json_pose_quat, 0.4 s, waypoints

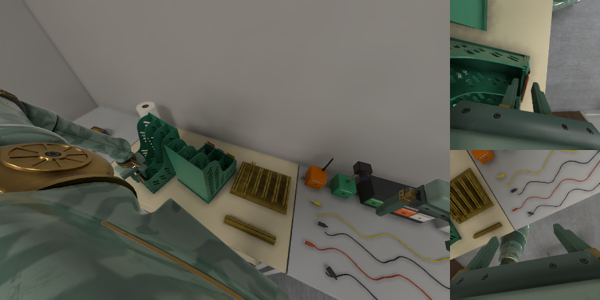R 407 -234 386, 0 0 -100, 0 -100 0, 110. L 159 597 121, 0 1 -100, -100 3 0, 27. Base. Head 36 48. Camera 87 47 740, 54 39 -74, 59 -81 0
{"right": {"position": [0.407, -0.234, 0.386], "rotation": [0.000, 1.000, 0.000, -0.001], "gripper": 0.110}, "left": {"position": [0.159, 0.597, 0.121], "rotation": [0.003, -0.697, 0.717, 0.004], "gripper": 0.027}, "base": [0.000, 0.000, 0.000], "head": [0.628, 0.838]}

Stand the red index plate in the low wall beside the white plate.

{"left": {"position": [0.159, 0.596, 0.125], "rotation": [0.005, -0.697, 0.717, 0.004], "gripper": 0.028}}
